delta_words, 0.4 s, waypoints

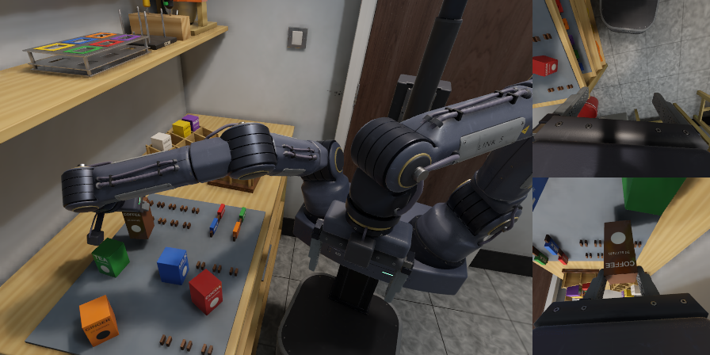R -320 511 587, 1 74 67, -100 0 2, 49. L 151 387 296, 0 100 0, 90 0 -44, 110. Base. Camera 655, 3 57 82, 100 -5 0

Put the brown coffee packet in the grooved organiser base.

R left 38 up 39 away 158 ccw 22 close 4 L right 0 B500500500
